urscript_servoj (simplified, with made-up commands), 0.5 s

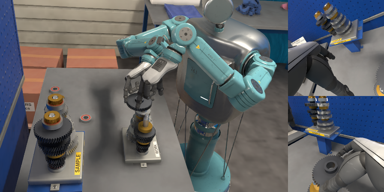R joints 89 10 -63 103 34 -89 111, 581 74 244, 24 62 -75, 93 -36 0, 58, tips 14 -3 125, 14 94 126, 6 45 62. L joints 109 27 -59 82 56 -105 52, 625 182 327, 0 0 -100, -99 -17 0, 66, tips 15 8 124, 15 -102 125, 6 -44 74. Torso joints 219. Base. Camera 1165 768 879, -54 -62 -57, -79 61 10
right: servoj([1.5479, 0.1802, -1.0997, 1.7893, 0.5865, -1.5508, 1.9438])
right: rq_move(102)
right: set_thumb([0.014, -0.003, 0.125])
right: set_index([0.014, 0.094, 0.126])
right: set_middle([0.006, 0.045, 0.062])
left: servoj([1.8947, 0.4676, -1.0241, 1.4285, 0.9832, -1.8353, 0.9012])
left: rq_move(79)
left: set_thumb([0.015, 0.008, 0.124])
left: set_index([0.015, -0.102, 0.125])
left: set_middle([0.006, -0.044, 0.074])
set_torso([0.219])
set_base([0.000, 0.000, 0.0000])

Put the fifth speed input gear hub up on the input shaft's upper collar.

right: servoj([1.5488, 0.0546, -1.1528, 1.6801, 0.5266, -1.5155, 1.9811])
right: rq_move(141)
right: set_thumb([0.018, 0.040, 0.123])
right: set_index([0.018, 0.052, 0.121])
left: servoj([1.8944, 0.4692, -1.0230, 1.4323, 0.9840, -1.8362, 0.9030])
left: rq_move(80)
left: set_thumb([0.015, 0.009, 0.123])
left: set_middle([0.006, -0.044, 0.073])
set_base([0.000, 0.000, -0.0001])
